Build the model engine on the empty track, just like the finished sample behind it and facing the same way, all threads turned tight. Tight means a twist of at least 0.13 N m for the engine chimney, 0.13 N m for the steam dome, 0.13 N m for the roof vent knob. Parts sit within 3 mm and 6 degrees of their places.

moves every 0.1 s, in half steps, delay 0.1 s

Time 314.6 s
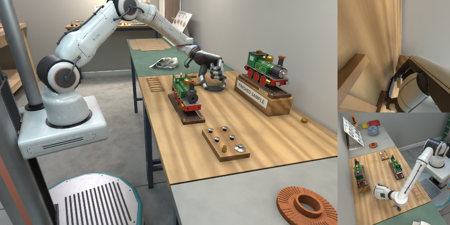C529 R561598494502557418600497501034t519528677i522605678m509562592r486559582l469558574e459510481

R498492499
R498490499t500507499
R498488499
R500484497
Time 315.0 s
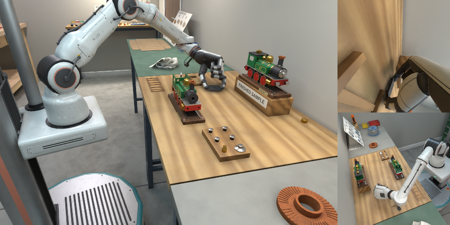C529 R561597494501557418600500501035t521528677i522605678m509564590r485560581l469559573e459510480

R500486497
Rt499506499i500493499
hold
hold
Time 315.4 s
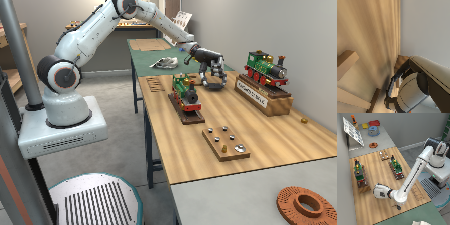C529 R561595494501557418600500501035t520528677i522605678m509564590r485560580l469559573e458509480

R489478491
R477458484500496500500
R465448473500494500500
R456448468500494500500
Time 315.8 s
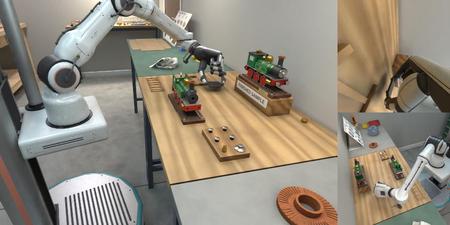C529 R559590492502557418600500503035t520528677i521605678m509564590r485560580l469559573e456505478

R453446466498494499500
R451444465497494500500
R453446463499494502500
R454446464499496502500t498506499i501493499
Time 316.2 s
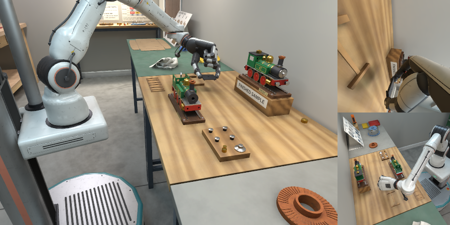C529 R548578484508556418600499509035t520528677i521605678m509564590r485560580l469559573e442489466

R450448463497496500500
R450450463497494500500
R450452461499494502500
R448456459499496502500
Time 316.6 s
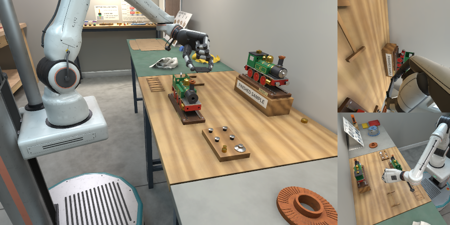C529 R539568478512556418599499514035t518528676i522605678m509564590r485560580l469559573e433482458

R444462458497494500500
R439470457497494500500
R441486456497494500500
R441502456497494500500
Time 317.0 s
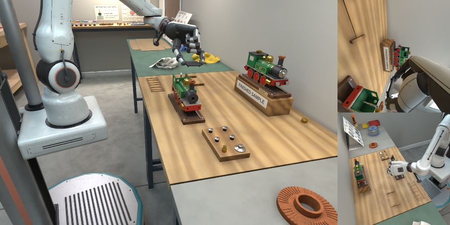C529 R527560469517555418598499520035t518528676i522605678m509564590r485560580l469559573e419476446

R451516465499496502500t502507499
R470522477499498502500
R486516488
R495506496499500502500
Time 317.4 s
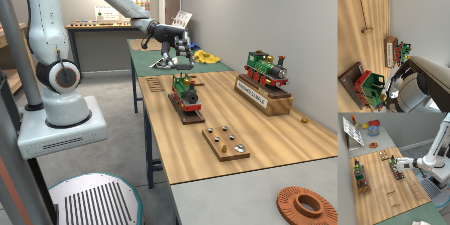C529 R516563461521554418597499524035t519528676i522605678m509564590r485560580l469559573e411474437

hold
hold
R501498498502502501500
R501498498503502503500t500506499
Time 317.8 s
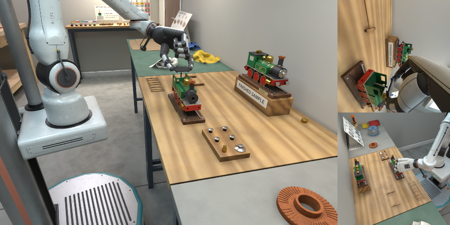C529 R516564461521554418597500524035t519528676i522605678m509564590r485560580l469559573e411474437

R501500498504502501500
R500502497504502501500
R500508497
R498514499
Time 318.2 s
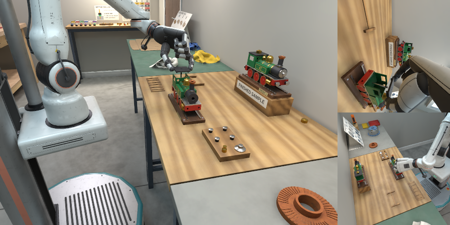C529 R516564461519556419597500523035t519528676i522605678m509564590r485560580l469559573e411474437

R498518499
R500520500
R501516498500502500500
R501510498500504500500
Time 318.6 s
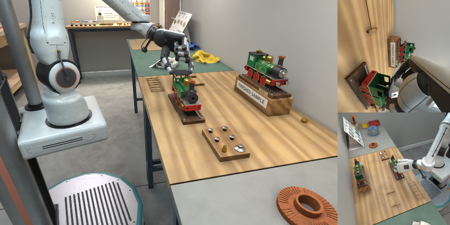C529 R516568461518556419597500522035t519528676i522605678m509564590r485560580l469559573e413474439

hold
R498500499
hold
hold
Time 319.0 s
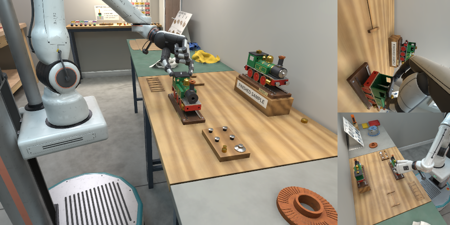C529 R516569461517556419598500521035t519528676i522605678m509564590r485560580l469559573e414474440

Rt500505499i501495499
Rt500502500i500498500
Rt500499500i500501500
Rt500499500i500501500
Rt500498500i500502500
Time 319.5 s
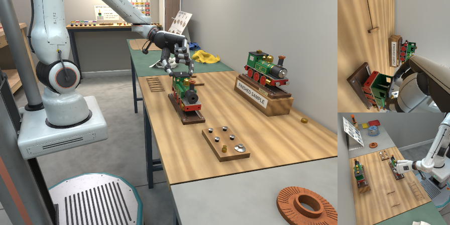C529 R516569461517556419598500521036t519527676i522606678m509564590r485560580l469559573e414474440

Rt500497500i500503500
Rt501495500i500505500m500499502r500499502l500499502
Rm500499508r500498506l501497504
Rt502498500m500499508r500499505l501497505
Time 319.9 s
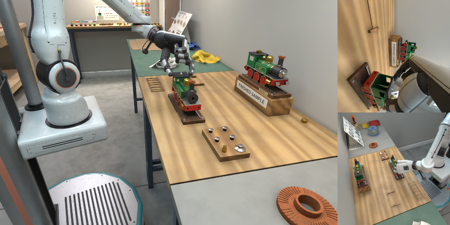C529 R516569461517556419598500521041t519524676i522609678m509563590r486560581l469559574e414474440

Ri499501500m500500509r501496505l501497505
R498496499m500499508r500497505l501498504
R500480497r500498504l501500502
R505464497r500500503l501500502
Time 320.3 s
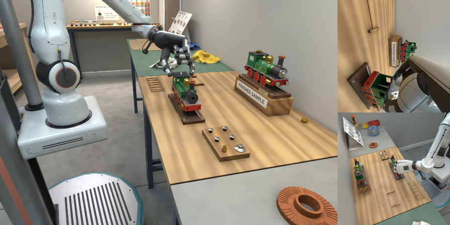C529 R516569461517556419598500521044t521522676i521612678m509562602r486556589l470554580e414474440

R526458488507500498500r500501502l501500502
R549462476514498499500r500501502l500500502
R574476465521496497500m500501501r500501502l500501502
R587490461524494494500
